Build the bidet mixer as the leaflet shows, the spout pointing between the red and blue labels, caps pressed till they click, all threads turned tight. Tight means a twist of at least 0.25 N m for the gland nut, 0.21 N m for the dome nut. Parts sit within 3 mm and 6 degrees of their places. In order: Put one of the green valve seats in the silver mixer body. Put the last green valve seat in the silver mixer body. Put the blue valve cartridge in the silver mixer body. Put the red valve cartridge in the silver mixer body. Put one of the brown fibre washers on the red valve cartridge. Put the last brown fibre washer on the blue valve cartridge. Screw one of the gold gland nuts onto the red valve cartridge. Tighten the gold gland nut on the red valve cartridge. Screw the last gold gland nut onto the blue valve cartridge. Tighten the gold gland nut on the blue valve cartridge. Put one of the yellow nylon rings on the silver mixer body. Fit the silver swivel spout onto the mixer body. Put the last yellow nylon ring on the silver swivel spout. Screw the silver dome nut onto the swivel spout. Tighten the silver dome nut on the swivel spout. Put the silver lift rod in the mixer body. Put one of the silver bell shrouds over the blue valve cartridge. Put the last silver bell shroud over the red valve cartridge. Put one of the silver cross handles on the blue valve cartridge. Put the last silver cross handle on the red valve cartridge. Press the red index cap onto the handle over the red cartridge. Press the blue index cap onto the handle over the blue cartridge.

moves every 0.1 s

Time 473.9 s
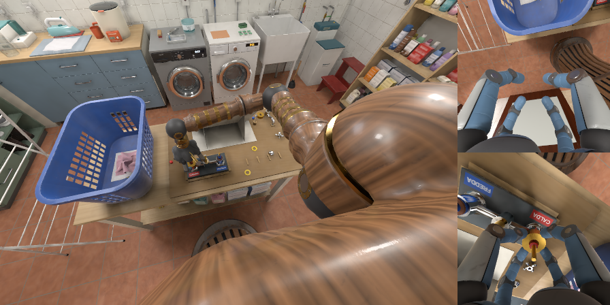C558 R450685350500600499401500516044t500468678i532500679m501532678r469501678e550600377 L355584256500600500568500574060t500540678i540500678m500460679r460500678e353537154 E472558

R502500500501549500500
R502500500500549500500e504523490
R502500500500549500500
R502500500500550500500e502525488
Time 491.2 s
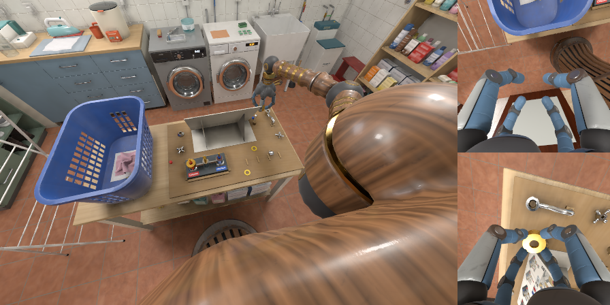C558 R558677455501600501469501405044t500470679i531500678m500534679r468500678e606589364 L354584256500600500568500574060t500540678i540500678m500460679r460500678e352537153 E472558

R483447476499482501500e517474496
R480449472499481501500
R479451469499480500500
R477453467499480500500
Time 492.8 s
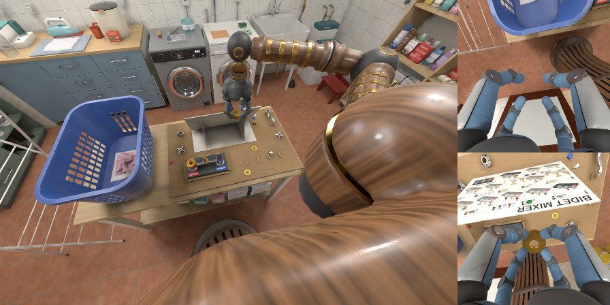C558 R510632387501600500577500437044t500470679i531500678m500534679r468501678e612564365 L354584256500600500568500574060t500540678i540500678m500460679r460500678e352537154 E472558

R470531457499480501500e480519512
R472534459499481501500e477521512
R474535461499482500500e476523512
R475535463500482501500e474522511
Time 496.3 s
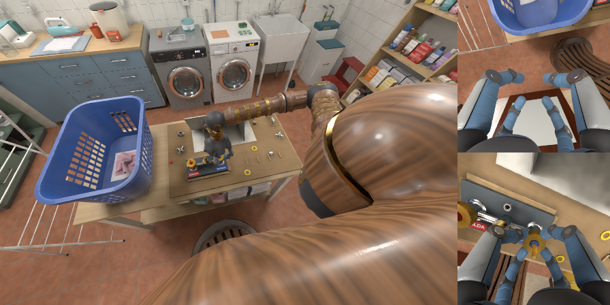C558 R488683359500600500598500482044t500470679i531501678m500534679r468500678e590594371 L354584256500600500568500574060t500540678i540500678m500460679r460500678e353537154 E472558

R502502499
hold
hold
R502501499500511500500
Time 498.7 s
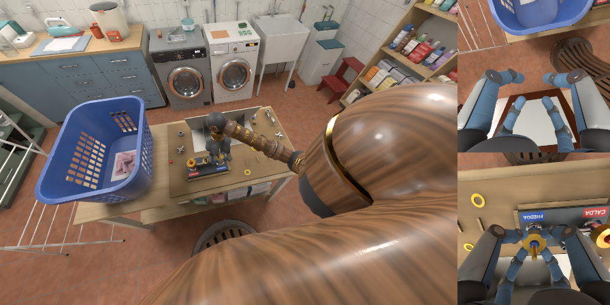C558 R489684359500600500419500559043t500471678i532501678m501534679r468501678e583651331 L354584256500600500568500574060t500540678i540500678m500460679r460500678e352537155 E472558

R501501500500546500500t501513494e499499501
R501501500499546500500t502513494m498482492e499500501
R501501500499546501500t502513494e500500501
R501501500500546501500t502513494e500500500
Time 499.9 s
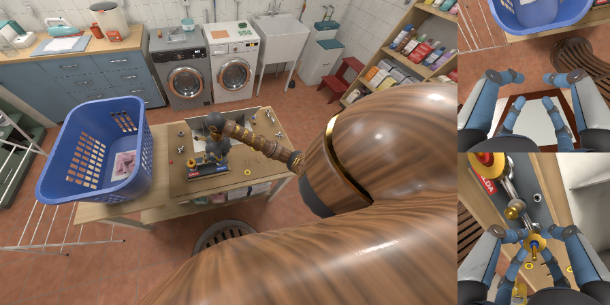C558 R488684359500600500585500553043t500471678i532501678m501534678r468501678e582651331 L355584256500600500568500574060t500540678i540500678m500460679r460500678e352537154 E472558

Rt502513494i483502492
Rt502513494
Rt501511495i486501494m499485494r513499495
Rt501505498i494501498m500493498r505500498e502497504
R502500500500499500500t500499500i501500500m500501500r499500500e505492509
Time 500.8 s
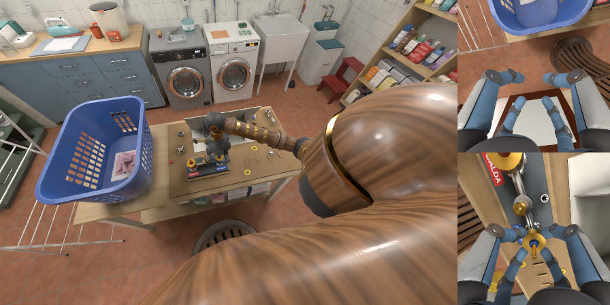C558 R489684359501600500567499574050t500466679i535501679m501536679r465500679e589638344 L354584256500600500568500574060t500540678i540500678m500460679r460500678e352537154 E472558

R502497500499446501500t500499499m500501500e512461530
R502498500499446500500m500499500r499500500
R502498500500446500500e506463525
R501499500499446501500t500498500m500499500
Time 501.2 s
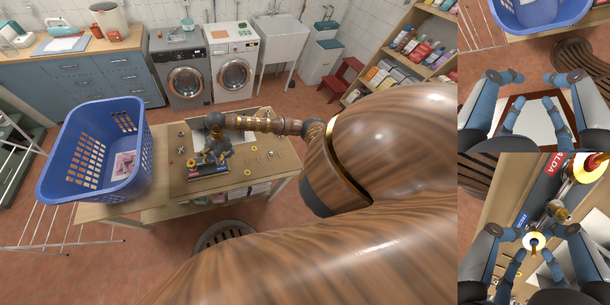C558 R489683359501600501491499600051t500465678i537501678m501537679r464500678e593621357 L354584256500600500568500574060t500540678i540500678m500460679r460500678e352537154 E472558

R501499500499448501500e502465521
R501499500499449500500i500499501r500500501
R501499499500452500500i500499501r499500501
R501499499500456501500m500501500e499483509
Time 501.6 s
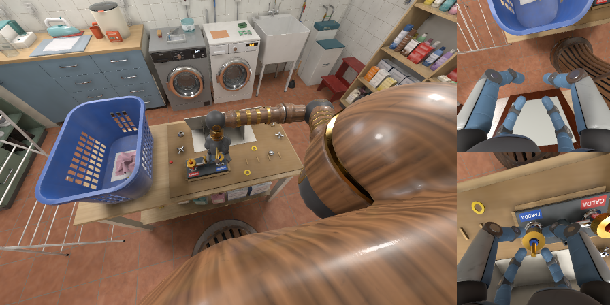C558 R489683359500600501423500563053t500464678i537500679m501537679r463500679e593607365 L354584256500600500568500574060t500540678i540500678m500460679r460500678e352537154 E472558

R501499500499459501500
R502500500499458500500t500499501
R502500500500454500500
R501499500500451500500
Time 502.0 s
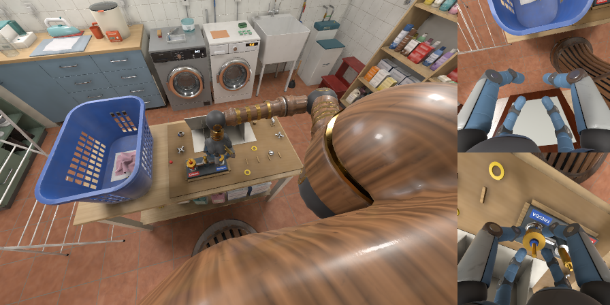C558 R489683359500600500400500500055t500463679i537500679m501537679r463500679e592598369 L354584256500600500568500574060t500540678i540500678m500460679r460500678e352537154 E472558

R501499499500449500500e492470513
R501499499500450500500
R501499500500451500500
R501499500499451500500e490473510
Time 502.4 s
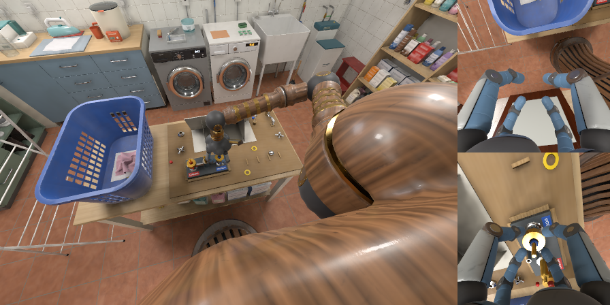C558 R489683359500600500429501430055t500462679i537500679m500537679r463500679e588585375 L354584256500600500568500574060t500540678i540500678m500460679r460500678e352537154 E472558

R502500499499452500500
R501499499500452501500
R501499499500452501500e489474507
R501499500500452500500
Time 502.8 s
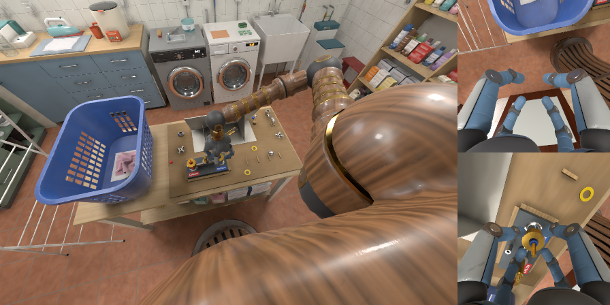C558 R489683359500600500496500400055t500462679i537500679m500537679r463500679e584573378 L354584256500600500568500574060t500540678i540500678m500460679r460500678e352537154 E472558

R501500500500452500500
R501500500500452500500
R501499500500452500500
R502500499499452500500e487479503
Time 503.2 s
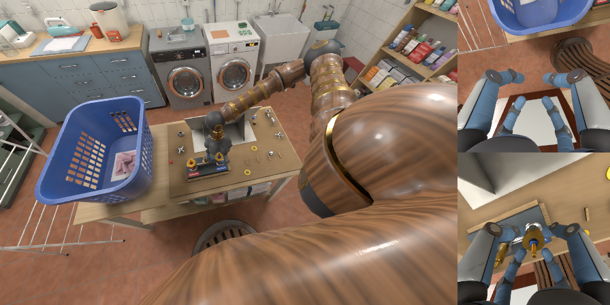C558 R489683359501600500566500425055t500462679i537500679m500537679r463500679e578564380 L354584256500600500568500574060t500540678i540500678m500460679r460500678e353537154 E472558

R502502499499452501500
R501503500500457501500
R501503500500464500500
R501502500500477500500
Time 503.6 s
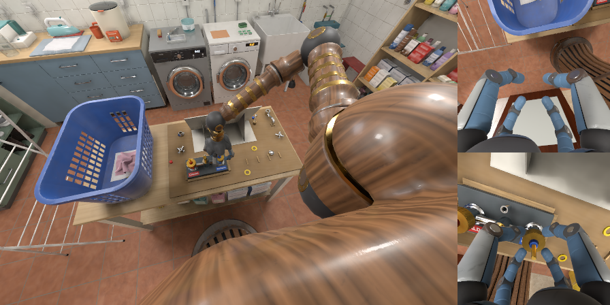C558 R489684359500600500598500481055t500462679i537500679m500537679r463500679e573557382 L354584256500600500568500574060t500540678i540500678m500460679r460500678e353537154 E472558

hold
hold
R502499499500502500500t500502500i499500500m500499500r501500500e497499500
R502499499500504500500t500506500i495500500m500496500r505500500e498500500
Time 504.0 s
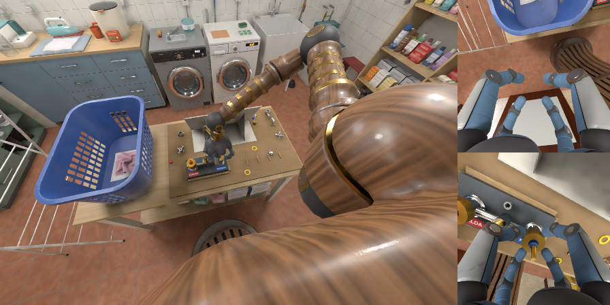C558 R489684359500600500599500487055t500463679i537500679m500537679r463500679e572555382 L354583256500600500568500574060t500540678i540500678m500460679r460500678e353536154 E472558

R501499500500505501500e502501500
R501500500500508501500t500501499i495500500m500495500r506500500
R502501500500518500500i499500499m500495500r501500499
R502500499500529500500t500503499i498500499m499500500r502500499
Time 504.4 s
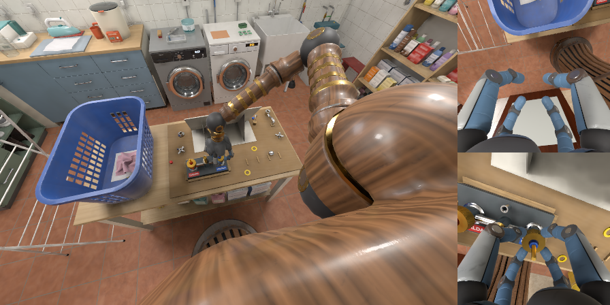C558 R489685359500600500596500471048t500465679i534500679m501533679r466500680e574558381 L355585256500600500568500574060t500540678i540500678m500460679r460500678e353537154 E472558

R501500500500539500500t500508497i491500496m499494497r508499496
R501500500500546500500t500513496i485500494m499488494r516499494
R501500499500548500500t500515494i481500492m500483492r520499491e510520497
R501500499500549500500
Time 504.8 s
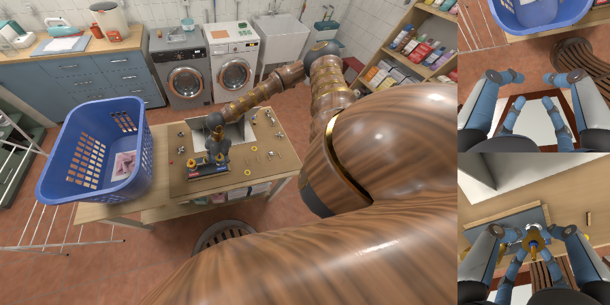C558 R489685359500600500565500424045t500468679i532500678m500533678r467500679e579567380 L355585256500600500568500574060t500540678i540500678m500460679r460500678e353537154 E472558

R502499499500549500500
R502500499500549500500t500512495m500483492
R502500499500549500500
R501500499500549500500e508525493
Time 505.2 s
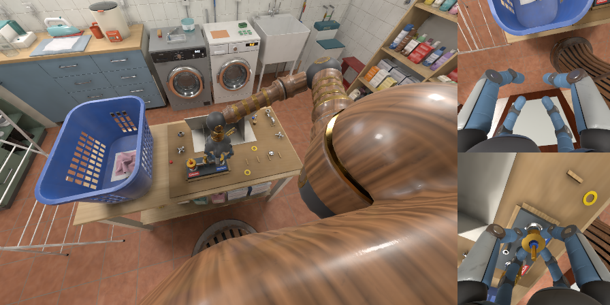C558 R489685359500600500494500400044t500468679i532501678m500532678r468501679e586578377 L354584256500600500568500574060t500540678i540500678m500460679r460500678e353537154 E472558

R501500499500549499500
R501500499500549500500
R501500500500549500500
R502499500500549500500e506524491
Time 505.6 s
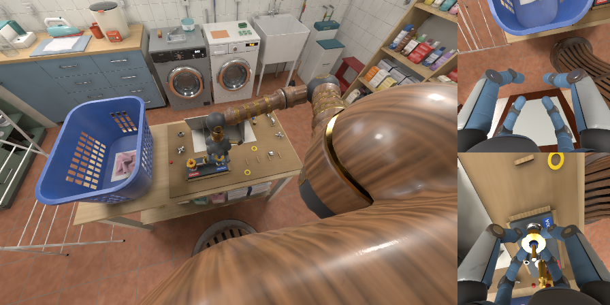C558 R489685359500600500420500440044t500468679i532501679m500532678r468501679e589590373 L354584256500600500568500574060t500540678i540500678m500460679r460500678e353537154 E472558

R502500499500549500500
R501500500500549500500
R501499500500549500500
R501500500501550500500
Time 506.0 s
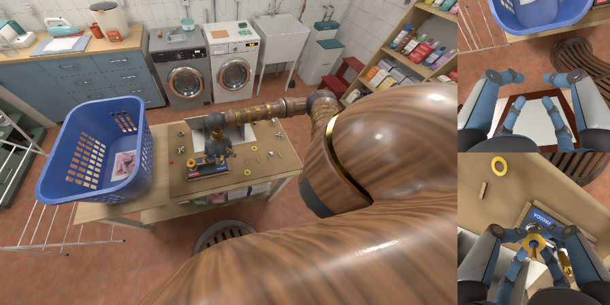C558 R489685359500600500401500512044t500468679i532500679m500532678r468501679e592602367 L354584256500600500568500574060t500540678i540500678m500460679r460500678e352537154 E472558

R502500500500551500500e502531484
R502500500500552500500
R501500500501552500500
R501500499501551500500e498532480
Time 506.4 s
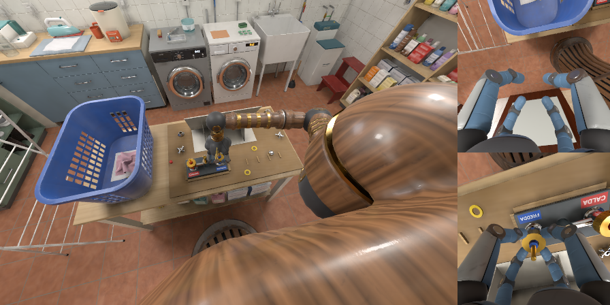C558 R489685359500600500440500580044t500468679i532500679m501532678r468501679e593617359 L354584256500600500568500574060t500540678i540500678m500460679r460500678e353537154 E472558

R502500500500551500500
R502500500500551500500
R501500499501552500500e492533476
R501500500501552499500
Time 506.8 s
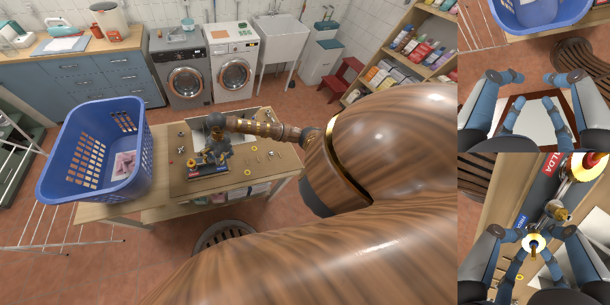C558 R489685359500600500515500599044t500468679i532500679m501532678r468501679e591633348 L354584256500600500568500574060t500540678i540500678m500460679r460500678e352537154 E472558

R502500500500551500500
R502500500500551500500e486533471
R501500499501548499500e487523480
R501500499501540499500e496504497
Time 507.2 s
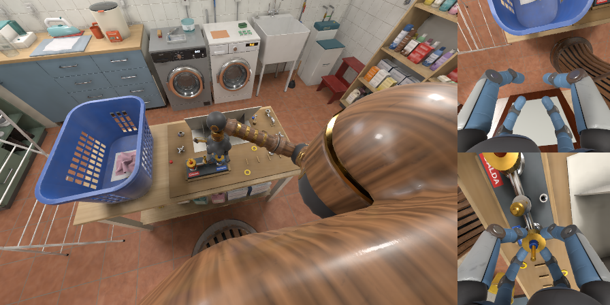C558 R489685359500600500580501559044t500468679i532500679m501532678r468500679e586646336 L354584256500600500568500574060t500540678i540500678m500460679r460500678e352537154 E472558

R502500499500529500500e503491509
R502500500500514500500
hold
hold
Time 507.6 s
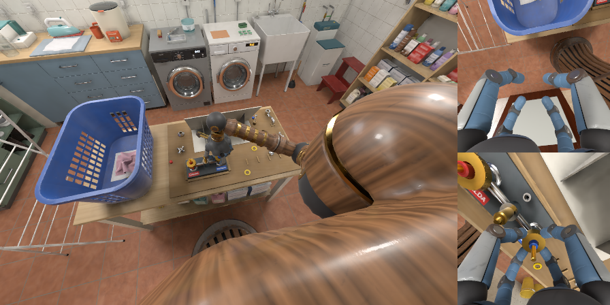C558 R489685359500600500593500535044t500468679i532500679m501532678r468500679e587645338 L355584256500600500568500574060t500540678i540500678m500460679r460500678e352537154 E472558

R501499499t500508497i489500495m500490496r511500496e501493507
R501498500500498500500t500501499i498500499m500498499r502500499e504487514
R502497500500491500500t500499500i501500500m500501500r499500500e506480520
R502496499500481500500t500498500i501500500m500501500r499500500e504484515
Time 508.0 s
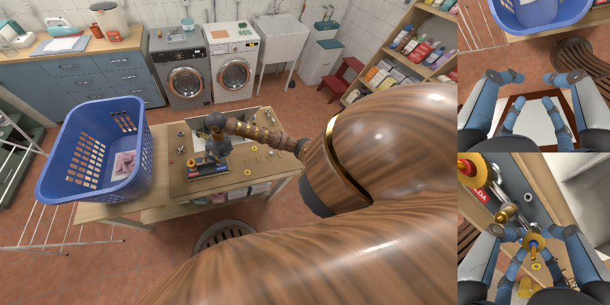C558 R489684359500600500591500541047t500466679i533500679m500533678r467500679e589639343 L354584256500600500568500574060t500540678i540500678m500460679r460500678e352537154 E472558

R501496499500466500500t500499500i502500500m500502500r498500500
R501496499500453500500t500498500i502500500m500503500r498500500
R501497499500447500500t500497500i503499500r497500500e507464528
R501499500499447500500
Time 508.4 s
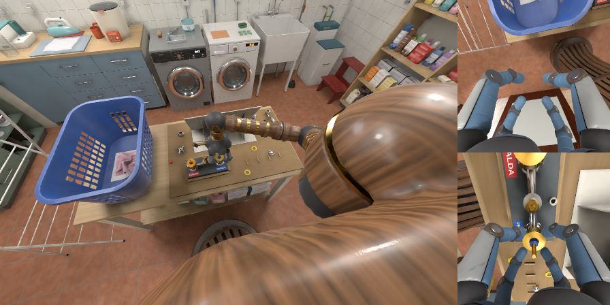C558 R489683359500600501556499583051t500464680i536500679m500535678r465500679e592628352 L354584256500600500568500574060t500540678i540500678m500460679r460500678e352537154 E472558

R501499500499448500500e505465524
R501499500499449501500i501500500
R502499500499449501500m500501501e502466520
R502500499500449500500
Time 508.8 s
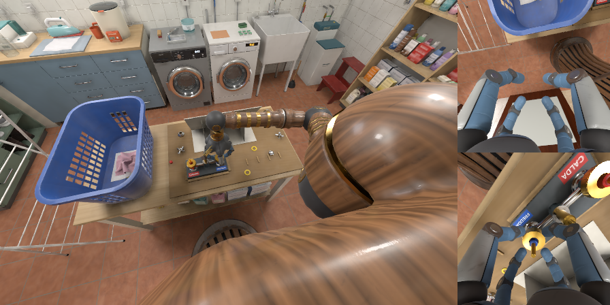C558 R489683359500600500469500595054t500462679i537500679m500536678r463500679e593612362 L354584256500600500568500574060t500540678i540500678m500460679r460500678e352537154 E472558

R501499499500450500500
R501499500499450500500e496469516
R501499500499449500500
R501499500500450501500e494468514
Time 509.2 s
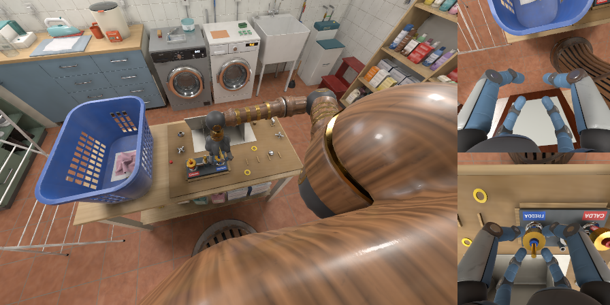C558 R489683359501600500415500553055t500462679i537500679m500537679r463500679e591598369 L354584256500600500568500574060t500540678i540500678m500460679r460500678e352537154 E472558

R501500499500450501500
R501499499499451500500
R502499500499452500500
R501499500500452500500e491473510
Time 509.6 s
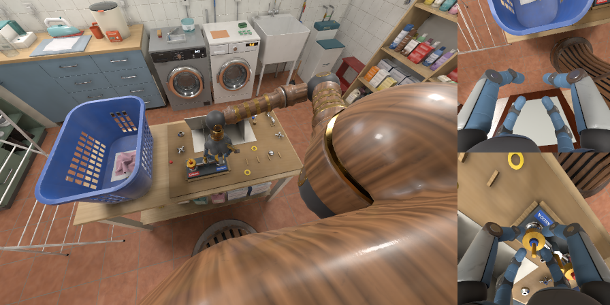C558 R489683359500600500405500470054t500462679i537500679m500536679r463500679e589586374 L354584256500600500568500574060t500540678i540500678m500460679r460500678e352537154 E472558

R501500499500452500500m500501500
R501499499500452500500
R501499499500452500500e489477507
R501499500500452501500
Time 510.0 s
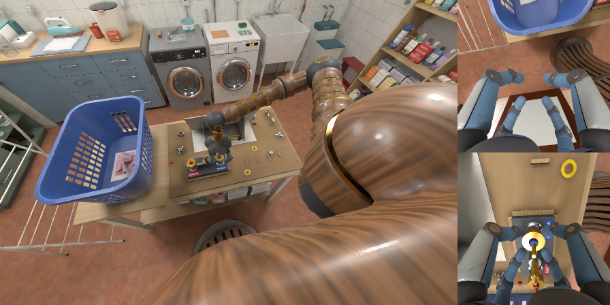C558 R489683359500600500451500413055t500462679i537500679m500537679r463500679e584574378 L354584256500600500568500574060t500540678i540500678m500460679r460500678e352537154 E472558

R502499500500452500500e488475506
R502499500500452500500
R501500499500451500500
R501500500500451500500
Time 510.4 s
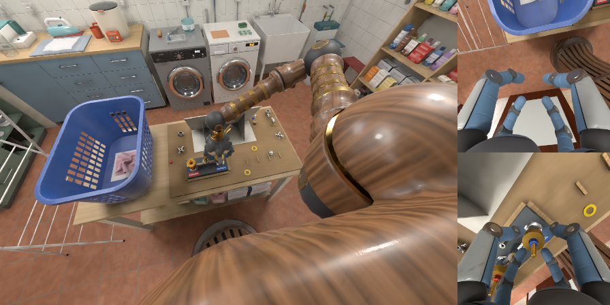C558 R489683359500600500524500403055t500462679i537500679m500537679r464499679e579564380 L354584256500600500568500574060t500540678i540500678m500460679r460500678e353537154 E472558

R501499500500452500500e486477504
R501500499500452500500
R501502499500452500500
R502503500499454500500
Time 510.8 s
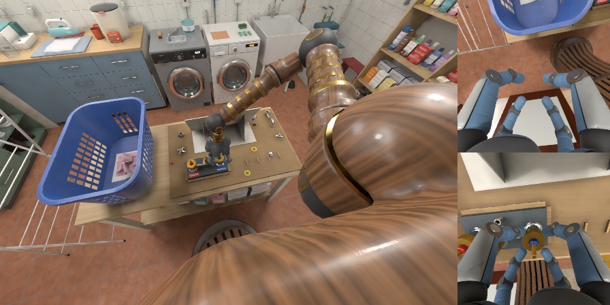C558 R489686359500600500584500446055t500462679i537500679m500537679r463500679e572557382 L354586256500600500568500574060t500540678i540500678m500460679r460500678e352538154 E472558

R502502500499460500500
R502502500500470501500
R501501500500485501500
R501500499
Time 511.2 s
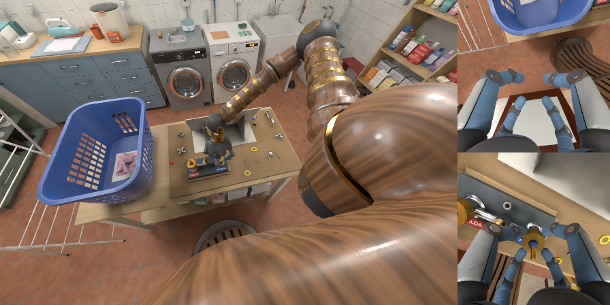C558 R489687359500600500599500488055t500462679i537500679m500537679r463500679e569553382 L355586256500600500568500574060t500540678i540500678m500460679r460500678e352538154 E472558

R501500499500500500500
hold
R501499500500501500500t500505500i495500500m500496500r504500500
R501499500500502500500t500506500i494500500m500495500r505500500
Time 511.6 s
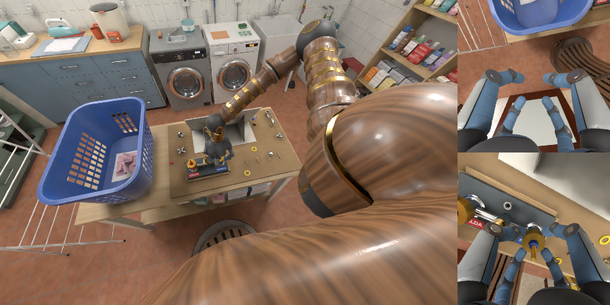C558 R489687359500600500599500488054t500463679i537500679m500537679r464500679e569553382 L354586256500600500568500574060t500540678i540500678m500460679r460500678e352538154 E472558

R501500499500504500500t500507500m500495500r506500500
R501500499500505500500t500501499i494500499m500494499r501500499
R502500499500509500500t500505497i494500497m500494497r506500497
R502500499500520500500t500509495i487500494m499488494r513499494
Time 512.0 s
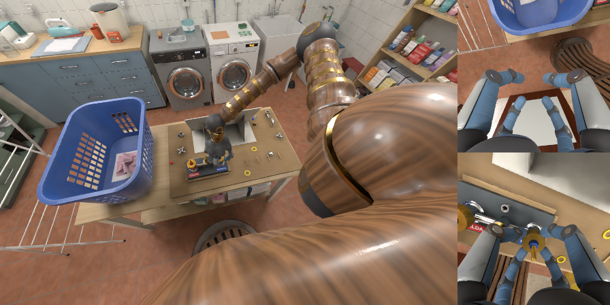C558 R489687359500600500598500479047t500466679i533499680m500533679r466500679e569554382 L355586256500600500568500574060t500540678i540500678m500460679r460500678e352538154 E472558

R502500499500531500500t500514494i481501491m499482492r519500492
R502499500500541500500t500514494m499483492
R501499499501547500500r518500492
R501499499501549500500e511521497
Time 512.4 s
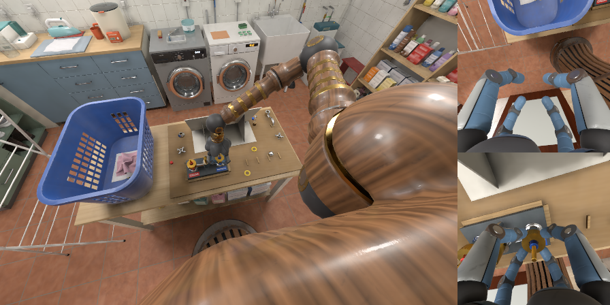C558 R489687359500600500562500421045t500468679i532500679m500532678r468500679e575563381 L355586256500600500568500574060t500540678i540500678m500460679r460500678e352538153 E472558

R502499499500549500500
R502499500500549500500
R501499499500549500500e511524495
R501500499500549500500
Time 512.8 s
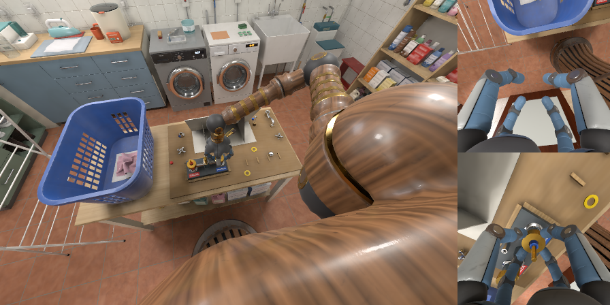C558 R489687359500600500499500400045t500468679i532500679m500532678r468500679e582573379 L354587256500600500568500574060t500540678i540500678m500460679r460500678e352538153 E472558

R501499499500549500500
R501499499500549500500e509524493
R501500499500549499500
R501500499500549499500
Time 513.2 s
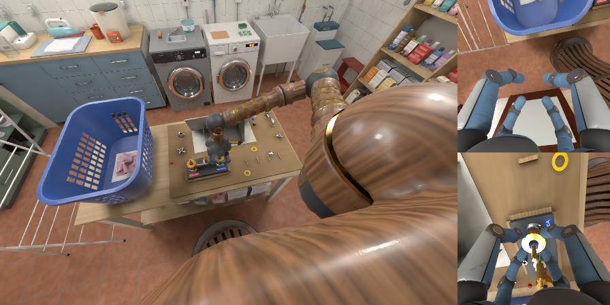C558 R489687359500600500424500435045t500468679i532500679m500532678r468500679e587584375 L354586256500600500568500574060t500540678i540500678m500460679r460500678e352538154 E472558

R501499500500549500500
R502499500501549500500
R501499499501549500500e506527489
R501500499500550500500t500512495m499482492r518497492
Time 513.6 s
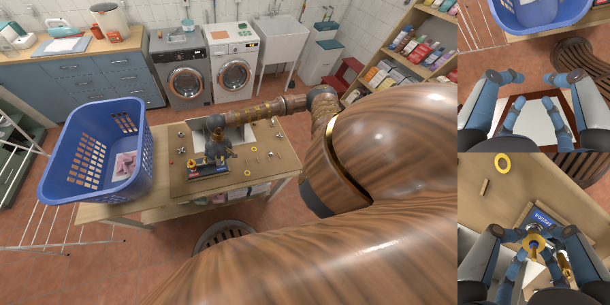C558 R489687359500600500400500506045t500468679i532500679m500533679r468501679e591597370 L354586256500600500568500574060t500540678i540500678m500460679r460500678e352538154 E472558

R501500500500551500500
R501500500500551500500e503530485
R501500500500551500500
R501500500500551500500
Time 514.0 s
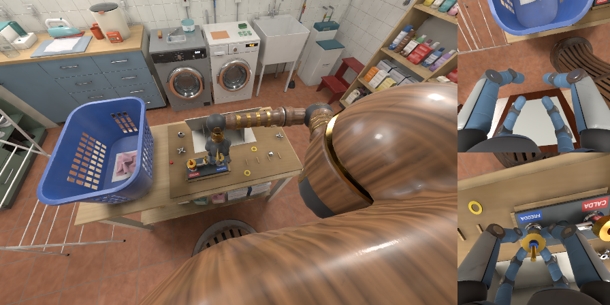C558 R489687359500600500435500576045t500468679i532500679m500532678r468500679e593611363 L354586256500600500568500574060t500540678i540500678m500460679r460500678e352538154 E472558

R502500499500552500500
R502500499500552500500e497532479
R501500500500551500500
R501500499500551499500
